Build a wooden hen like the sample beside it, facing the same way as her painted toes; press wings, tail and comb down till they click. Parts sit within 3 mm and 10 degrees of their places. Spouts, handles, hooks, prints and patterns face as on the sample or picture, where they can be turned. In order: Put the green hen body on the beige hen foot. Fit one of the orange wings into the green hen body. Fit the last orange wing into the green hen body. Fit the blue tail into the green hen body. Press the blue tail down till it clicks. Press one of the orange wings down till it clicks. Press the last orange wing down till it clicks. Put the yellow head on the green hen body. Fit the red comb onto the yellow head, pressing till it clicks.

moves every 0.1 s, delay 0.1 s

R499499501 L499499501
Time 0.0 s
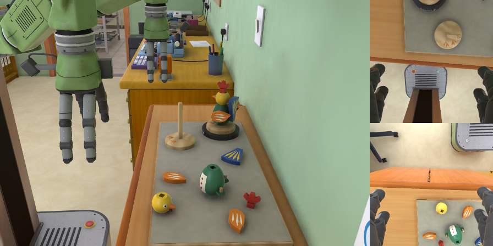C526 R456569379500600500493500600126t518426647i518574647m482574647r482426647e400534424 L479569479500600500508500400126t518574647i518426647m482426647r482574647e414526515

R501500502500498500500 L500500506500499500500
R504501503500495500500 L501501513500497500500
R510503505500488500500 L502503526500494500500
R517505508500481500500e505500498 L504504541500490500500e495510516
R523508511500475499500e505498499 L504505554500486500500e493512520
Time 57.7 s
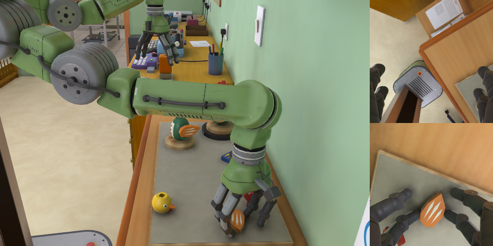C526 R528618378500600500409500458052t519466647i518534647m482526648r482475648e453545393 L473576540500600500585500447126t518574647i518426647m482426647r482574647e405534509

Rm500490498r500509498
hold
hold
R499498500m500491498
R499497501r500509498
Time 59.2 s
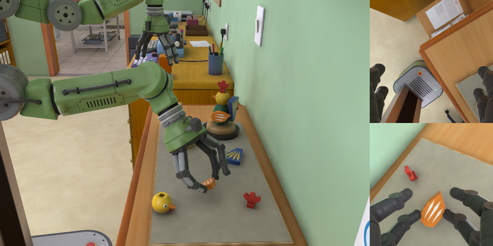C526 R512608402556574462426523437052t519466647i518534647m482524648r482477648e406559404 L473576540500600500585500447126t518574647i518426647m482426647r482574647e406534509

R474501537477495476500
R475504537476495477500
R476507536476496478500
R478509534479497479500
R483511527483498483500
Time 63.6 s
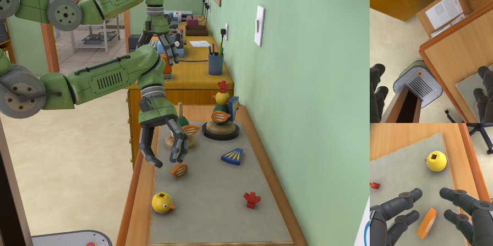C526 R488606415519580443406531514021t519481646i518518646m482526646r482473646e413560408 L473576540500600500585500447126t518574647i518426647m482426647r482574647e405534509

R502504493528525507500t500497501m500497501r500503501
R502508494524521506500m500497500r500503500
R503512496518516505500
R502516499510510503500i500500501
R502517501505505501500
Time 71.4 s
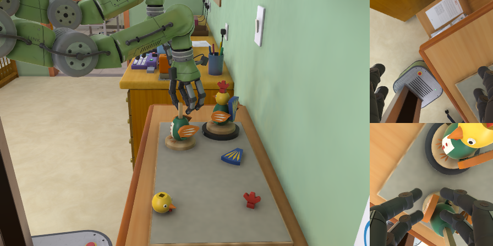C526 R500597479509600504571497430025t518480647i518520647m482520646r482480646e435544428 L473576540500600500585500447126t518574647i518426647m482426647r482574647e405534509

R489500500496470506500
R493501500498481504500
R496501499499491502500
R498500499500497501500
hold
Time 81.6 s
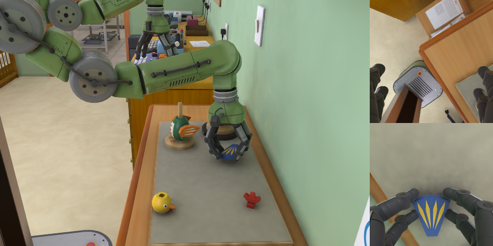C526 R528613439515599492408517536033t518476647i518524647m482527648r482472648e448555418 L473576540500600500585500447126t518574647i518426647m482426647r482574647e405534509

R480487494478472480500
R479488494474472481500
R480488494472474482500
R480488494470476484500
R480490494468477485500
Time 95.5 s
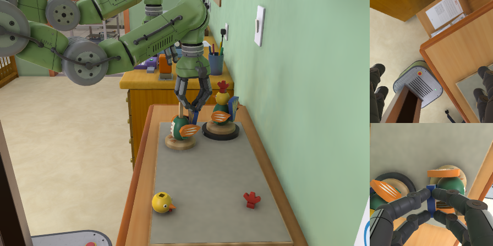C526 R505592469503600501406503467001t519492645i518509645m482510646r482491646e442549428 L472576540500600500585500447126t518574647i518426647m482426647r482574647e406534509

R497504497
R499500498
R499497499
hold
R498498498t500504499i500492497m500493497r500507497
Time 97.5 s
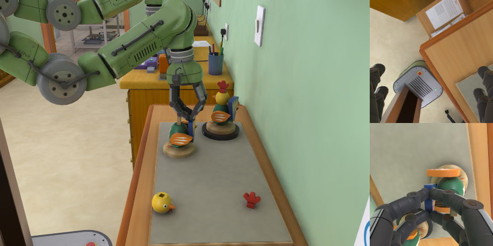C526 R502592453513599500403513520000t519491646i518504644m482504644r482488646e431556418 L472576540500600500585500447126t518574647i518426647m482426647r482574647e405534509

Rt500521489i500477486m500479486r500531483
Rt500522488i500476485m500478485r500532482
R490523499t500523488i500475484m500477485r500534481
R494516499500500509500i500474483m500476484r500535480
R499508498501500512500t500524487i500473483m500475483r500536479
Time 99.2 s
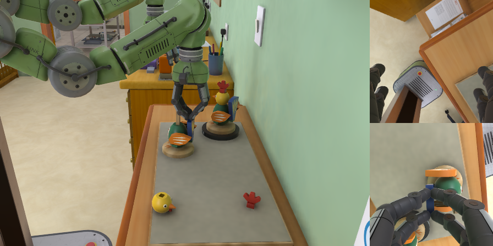C526 R503591453501600500402501521000t519492645i518506645m482507645r482491646e437552419 L473576540500600500585500447126t518574647i518426647m482426647r482574647e405534509

Rt500496501m500506501r500495501
Rm500501500r500499500
hold
Rt500501500m500499500
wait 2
R499494499
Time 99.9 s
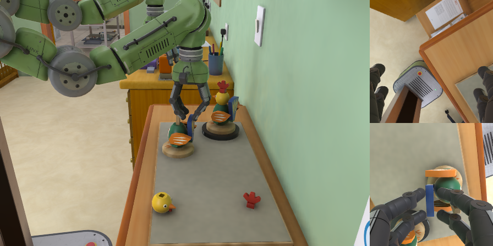C526 R503591453500600500402500521015t519485647i518516646m482515646r482485647e437552419 L473576540500600500585500447126t518574647i518426647m482426647r482574647e405534509

R500489496500502500500
R502488486499506500500
R504490475499512499500
R500497467498520497500
R493506466498526496500
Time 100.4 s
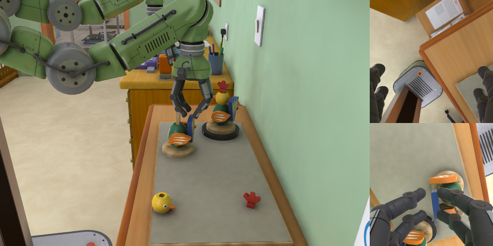C526 R504587446501600499406502533015t519485647i518516646m482515646r482485647e437550418 L473576541500600500585500447126t518574647i518426647m482426647r482574647e405534509

R477518481498528496500
R465526499498526496500
R466524508498519497500
R476516509499512498500
R487508506500506499500
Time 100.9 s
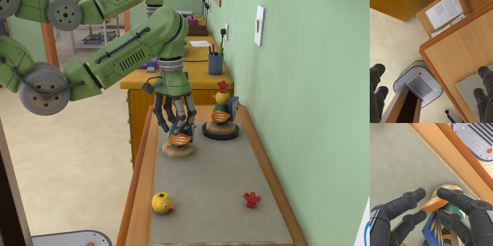C526 R492596441507600494427509568015t519485647i518516646m482515646r482485647e424560412 L473576540500600500585500447126t518574647i518426647m482426647r482574647e405534509

hold
hold
R500500499
Rt500504500i500498500m500498500r500503500
R500501499502500502500t500506500i500495500m500495500r500505500
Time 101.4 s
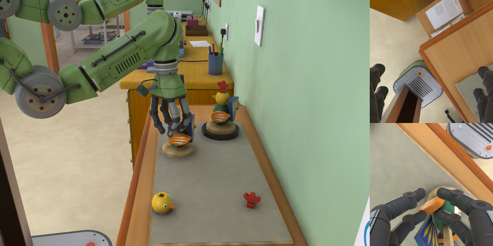C526 R490598442507600494430509571015t519485647i518516646m482515646r482485647e421562412 L473576540500600500585500447126t518574647i518426647m482426647r482574647e405534509

R501502499503500503500r500505500
R501503499t500506500i500495500m500495500r500505500
R500504499501500501500t500506500i500495500m500495500r500505500
R499503499i500495500m500495500r500505500
R499502500i500495500m500495500r500505500
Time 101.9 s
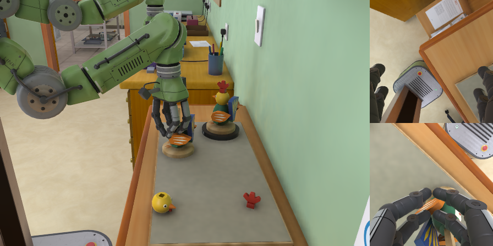C526 R490599442504600497430505571001t519493647i518510647m482510647r482491647e422562412 L473576540500600500585500447126t518574647i518426647m482426647r482574647e405534509

R499502500t500502499i500498499m500498499r500502499
R499503500t500508496i500489495m500490495r500511495
R498507499t500505497i500494497m500495497r500506497
R497510498t500504498m500495499
R495514498m500496499
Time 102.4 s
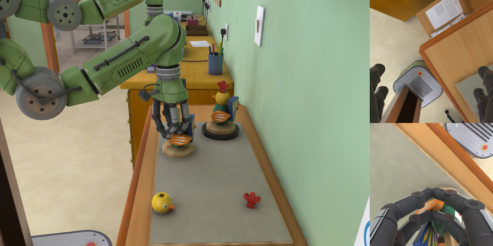C526 R490601442505600497430505571000t519496647i518508646m482505645r482494646e422562412 L473576540500600500585500447126t518574647i518426647m482426647r482574647e405534509

R494517497m500497500r500504499
R493519497i500495498m500498500
R493521497r500504500
Rm500500501r500504500
Rt500503498m500501501r500503501
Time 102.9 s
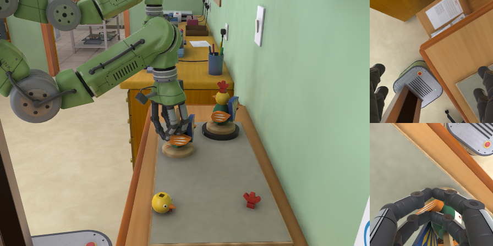C526 R490602442508600498430507571000t519495647i518508646m482503643r482493644e420564411 L472576540500600500585500447126t518574647i518426647m482426647r482574647e406534509

R495520498
Rm500502502
Ri500496498m500503502r500502502
Rm500503503
Rr500501502
Rm500503503
R495518500r500500503
R496518501t500503499m500504504
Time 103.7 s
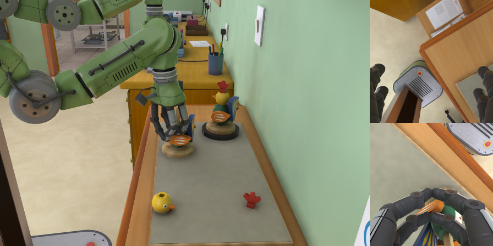C526 R490602442508600499430507571000t519495646i518508646m482503641r482492642e420564410 L472576540500600500585500447126t518574647i518426647m482426647r482574647e406534509

R496518502m500505503
Rr500500503
R497517501
R497517501m500506504r500499504
hold
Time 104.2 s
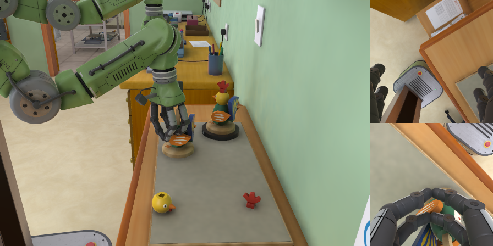C526 R489602442508600498430507571000t519495646i518508646m482504641r482492641e420564411 L472576540500600500585500447126t518574647i518426647m482426647r482574647e406534509

Rr500498504
R498513501t500502498i500497498m500507504
R500504500t500498499i500501499m500510505r500494505
R501495499t500492500i500505500m500515506r500489506
R502489499t500490500i500507501m500516505r500487505
R501487499m500511504r500489504
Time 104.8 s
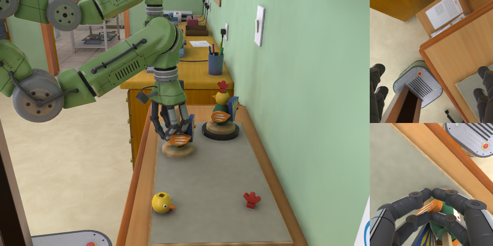C526 R490601443505600498430505571000t519493646i518509645m482509643r482490643e421563411 L473576540500600500585500447126t518574647i518426647m482426647r482574647e406534509

R499490499t500497500m500503501r500497501
Ri500501500m500499500r500501500
Rm500497500r500503500
Rm500497500r500503500
Rm500497500r500503500
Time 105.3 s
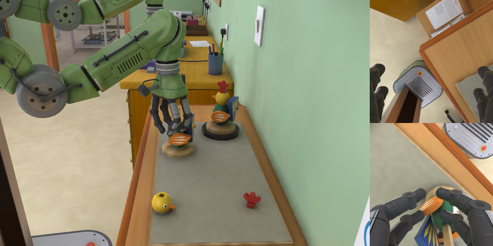C526 R490598442504600497430505571013t519485646i518514646m482518646r482482647e423561412 L473576540500600500585500447126t518574647i518426647m482426647r482574647e405534509

hold
R497496502500504500500t500501500i500499500m500498500r500502500
R494490505501510499500
R489486510501520499500
R484486516502529499500t500500501m500499500r500501500
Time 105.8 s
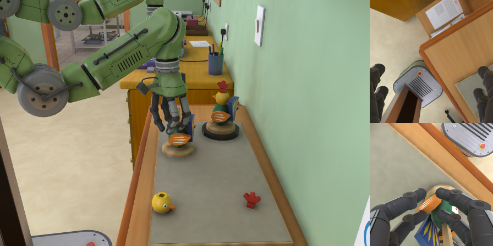C526 R490597443504600497432505573012t519486646i518514646m482515647r482485647e422561412 L473576540500600500585500447126t518574647i518426647m482426647r482574647e405534509

R483490520503537499500m500499500
R485496522503542499500m500499500r500501500
R489500522504544500500m500499500r500501500
R493500522504544500500
R500500520504544500500
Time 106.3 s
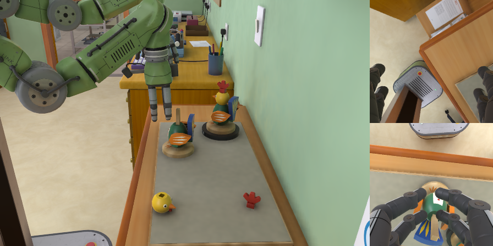C526 R483592452505600498485503599011t519486647i518513646m482514647r482486647e421560414 L473576540500600500585500447126t518574647i518426647m482426647r482574647e405534509

R506499518504545500500
R513499517504545500500
R518499516504544500500
R522503514504542500500
R523509512504538500500
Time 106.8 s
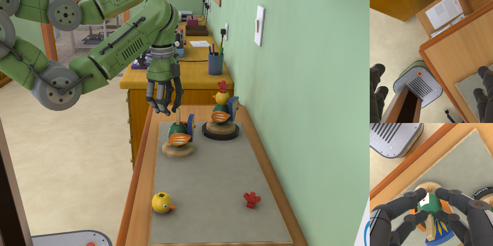C526 R487592464504600501566496575011t519486647i518513646m482514646r482486647e428561420 L473576540500600500585500447126t518574647i518426647m482426647r482574647e405534509

R518512509503529500500
R512512505502520500500
R505508501501510499500
hold
Re498490498
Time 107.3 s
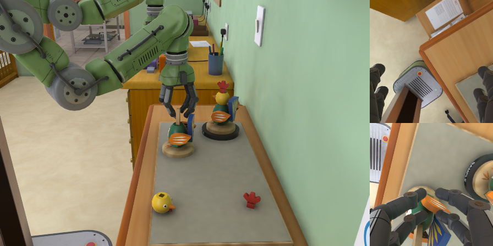C526 R495598468505600503592495538011t519486647i518513646m482514646r482486647e434562424 L473576541500600500585500447126t518574647i518426647m482426647r482574647e405534509

Re499490499
hold
hold
R501502499t500503500i500499500m500499500r500502500
R502504499t500506500i500496500m500495500r500505500
R501504499
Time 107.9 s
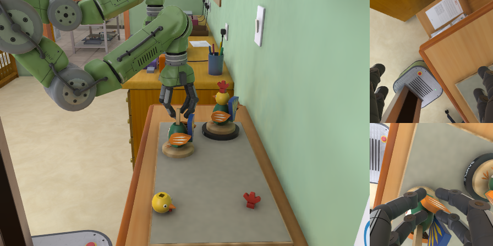C526 R495598468505600503592494538011t519487647i518513646m482513646r482487647e433563424 L473576540500600500585500447126t518574647i518426647m482426647r482574647e405534509

R499503500t500506500i500496500m500495500r500505500
R499503499t500505500i500495500m500495500r500505500
R499504499m500495500r500505500
R498506499i500495500
R497509499t500507496i500491496m500491496r500508496
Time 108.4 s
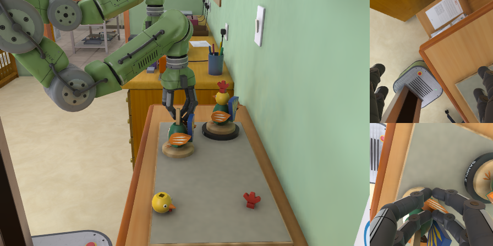C526 R496600468505600503592494538000t519494647i518508647m482507647r482494647e433563423 L473576540500600500585500447126t518574647i518426647m482426647r482574647e405534509

R496514498500500501500t500505497i500494497m500494497r500505498
R495517497t500505498
R494520496
R493522495r500502500
Rt500504498m500495500
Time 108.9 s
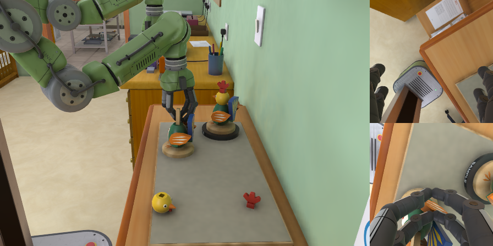C526 R495601468508600503592492538000t519495647i518508647m482508645r482497644e432563423 L472576540500600500585500447126t518574647i518426647m482426647r482574647e406534509

R494521495r500500501
Ri500495498m500495501
Rt500503498r500499502
Rm500496501r500499502
Rr500498502
R494520494m500497501
R494520493m500497502r500497502
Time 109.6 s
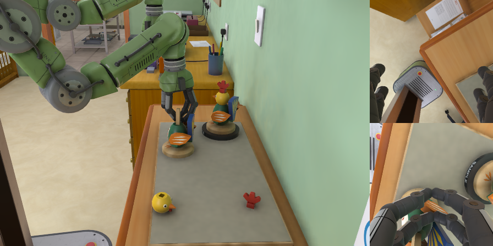C526 R495602468509600503592491538000t519495646i518508647m482509643r482498642e432564423 L472576540500600500585500447126t518574647i518426647m482426647r482574647e406534509

R494519492i500496498m500498502r500497503
Rr500496503
R495519494m500499503
hold
R495518495t500503498m500500503r500496503
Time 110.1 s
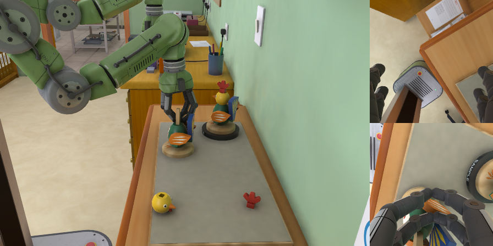C526 R495602467508600503592491538000t519495646i518508646m482508641r482497641e431564422 L472576540500600500585500447126t518574647i518426647m482426647r482574647e406534509

Rr500495504
Rm500501504
Rm500501504
Rt500503499
R494519496
R492519496
R491520496
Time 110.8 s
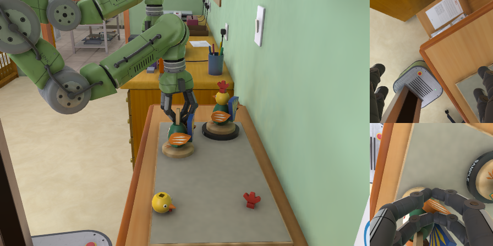C526 R495602467508600503592491538000t519495646i518508646m482508641r482497640e431564422 L472576540500600500585500447126t518574647i518426647m482426647r482574647e406534509

R491520497
hold
Rt500502498i500497498
hold
hold
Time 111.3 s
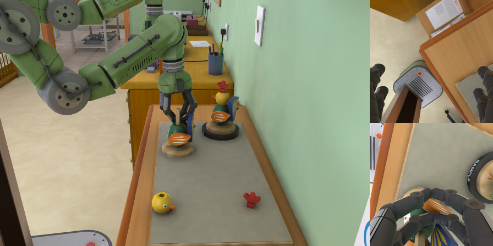C526 R494602467509600502592491538000t519495646i518508646m482509641r482497640e430564422 L472576540500600500585500447126t518574647i518426647m482426647r482574647e406534509

R496508498i500497499r500494504
R499498500t500500499i500499500m500503505r500491505
R501490500t500495501i500504501m500508505r500487505
R501486500t500491501i500507501m500512504r500485504
R500488500t500492501i500507501m500509502r500491502
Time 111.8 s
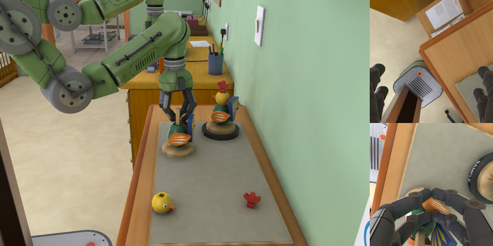C526 R494601467506600502592494538000t519493645i518508646m482510645r482490645e432563423 L473576540500600500585500447126t518574647i518426647m482426647r482574647e406534509

Rm500504501r500496501
Rm500500501r500501500
Rm500498500r500502500
R500499499t500495500i500505500m500503500r500497500
R500495499t500490500i500511500m500509500r500491500
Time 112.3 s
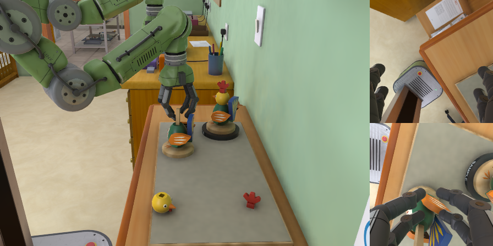C526 R494598468505600503592494538014t519485646i518515647m482518647r482482646e433563423 L473576540500600500585500447126t518574647i518426647m482426647r482574647e405534509

R499488499t500485500i500515500m500514500r500486500
R499480497t500483500i500518500m500517500r500483500
R499473495500499500500t500482500i500519500m500518500r500482500
R498470490500498500500t500485500i500516500m500516500r500484500
R497469481499495500500t500490500m500510500
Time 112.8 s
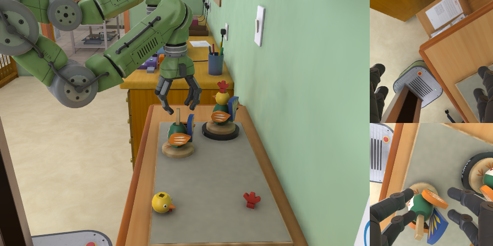C526 R495590467505600503592494538052t519465647i518534647m482535647r482466647e434560424 L473576541500600500585500447126t518574647i518426647m482426647r482574647e405534509

R496469473499493500500
R496474462499490500500r500499500
R495482453499488501500
R495491446499486501500
R495496445499485501500
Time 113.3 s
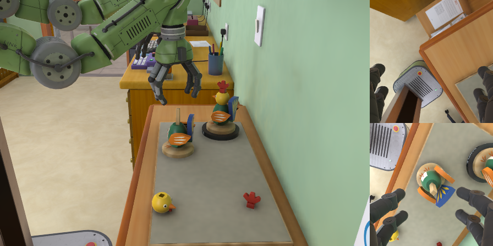C526 R493578451504600502586496551072t519456647i518544647m482545647r482456647e428546416 L473576540500600500585500447126t518574647i518426647m482426647r482574647e405534509

R495501444499485500500
R495506445498486500500
R494517445498486500500
R494527445498486501500
R494538445498486501500
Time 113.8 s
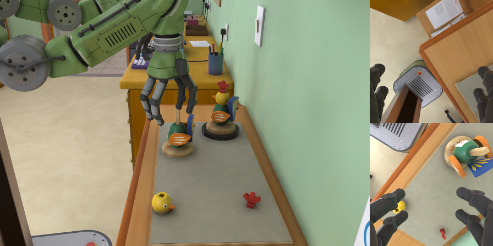C526 R490580423502600502570497571072t519455647i518544647m482545647r482456647e419545406 L473576540500600500585500447126t518574647i518426647m482426647r482574647e405534509

R495544446498486501500
R495545448499486500500
R495540453499488500500
R496530465499491500500
R498519477498494500500
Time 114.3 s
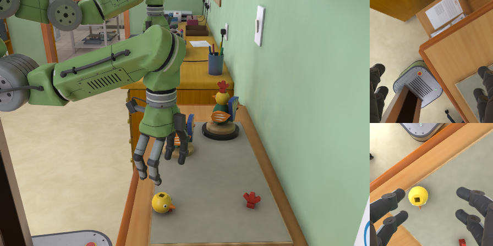C526 R487601396499600501551499586072t519455647i518544647m482545647r482456647e412554403 L473576540500600500585500447126t518574647i518426647m482426647r482574647e406534509

R499509489
R500503496499499499500
hold
hold
hold
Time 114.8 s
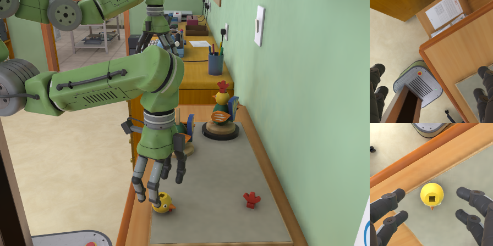C526 R487607390500600500546500589072t519455647i518544647m482545647r482456647e412556402 L473576540500600500585500447126t518574647i518426647m482426647r482574647e405534509

R499499500
R499499501
hold
hold
R499499500
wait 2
R500503500t500505500i500495500m500495500r500505500
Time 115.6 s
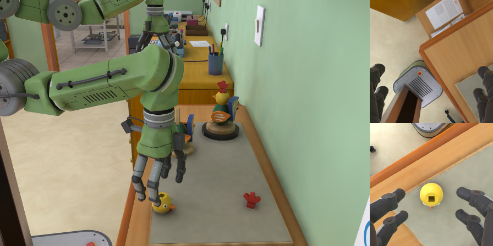C526 R487606390500600500546500589072t519455647i518544647m482545647r482456647e412556402 L473576540500600500585500447126t518574647i518426647m482426647r482574647e406534509

R500509500500501500500t500511500i500490500m500490500r500511500
R499516500t500512500i500488500m500488500r500512500
R499521500500502500500t500511500i500489500m500488500r500511500
R499518500t500504499i500493499m500493499r500507499
R499512499t500501500i500498500m500498500r500502500
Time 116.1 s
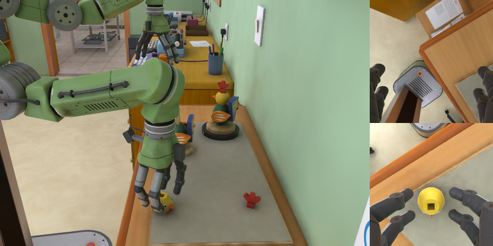C526 R487612390499600500547500588050t519467647i518533647m482534647r482467647e412558402 L473576540500600500585500447126t518574647i518426647m482426647r482574647e406534509

R499506499t500503499i500496499m500496499r500504499
Rt500509498i500487497m500487497r500512497
Rt500501500i500497500m500497500r500502500
Rt500506499i500490498m500490498r500510498
Rt500499502i500501502m500501502r500498502
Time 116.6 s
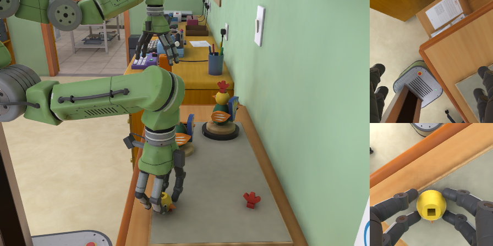C526 R487616390500600500548500588034t519474645i518523645m482524645r482476645e411559403 L473576540500600500585500447126t518574647i518426647m482426647r482574647e405534509

Rt500506501i500497501m500497501r500502501
Rt500502501i500498501m500498501r500497501
Rt500505500i500496500m500496500
Rt500501500i500498500m500498500r500502500
Rt500507498i500490497m500490497r500511498
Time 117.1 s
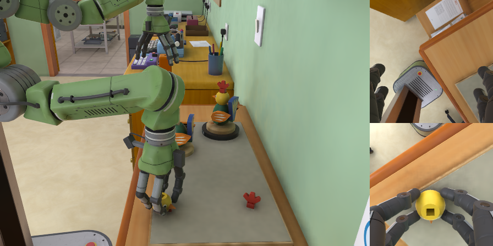C526 R487616390500600500548500588026t519478647i518520647m482520646r482476646e411559403 L473576540500600500585500447126t518574647i518426647m482426647r482574647e406534509

Rt500512496i500484494m500484494r500518495
Ri500483494m500484494
Ri500485494r500515495
hold
Ri500486495
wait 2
R499497500
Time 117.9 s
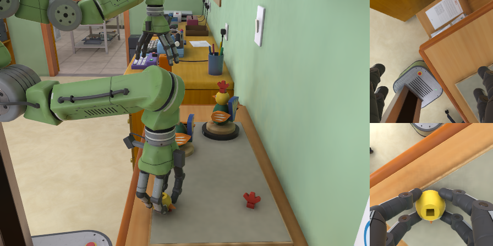C526 R487616390500600500548500588021t519480646i518518646m482518646r482480646e411559403 L473576540500600500585500447126t518574647i518426647m482426647r482574647e405534509

R499494501500498500500
R500488505500493500500t500511496i500485494m500485494r500516494
R500484510500485500500
R501480516500474500500i500484494m500484494r500517494
R502478523500464500500
